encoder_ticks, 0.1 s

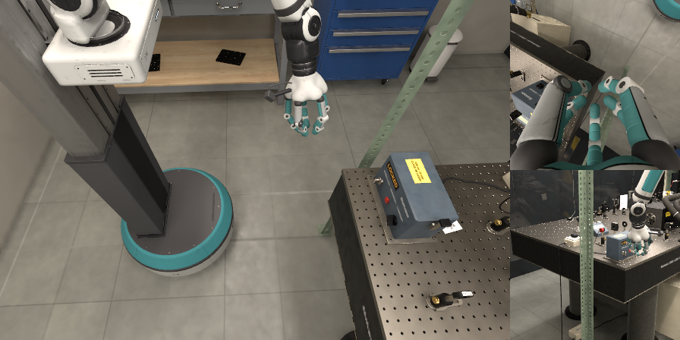R joints 7 37 114 -54 26 -15, 570 -150 1040, 16 -38 -91, 57 79 -23, 30, tips 0 -23 146, 21 -7 147, 14 18 146, -14 18 146, -21 -7 147. Torso joints 882. Camera 401 -654 1614, 2 54 -84, 100 -5 0
2126,2472,3347,1436,2344,1879,30,0,-23,146,21,-7,147,14,18,146,-14,18,146,-21,-7,147,882

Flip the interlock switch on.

2158,2477,3331,1536,2321,1850,32,0,-23,146,22,-8,147,14,19,147,-14,19,147,-22,-8,147,882
